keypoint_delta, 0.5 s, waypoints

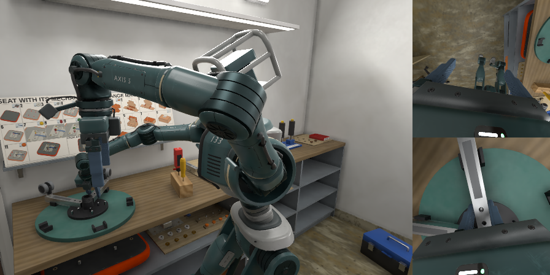R -533 573 1103, -1 94 35, 100 0 3, 30. L -225 206 513, 0 100 0, -26 0 97, 110. Base. Camera 1408, 0 25 97, 100 -1 0

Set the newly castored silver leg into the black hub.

R500509500531500503472499502 L500500500
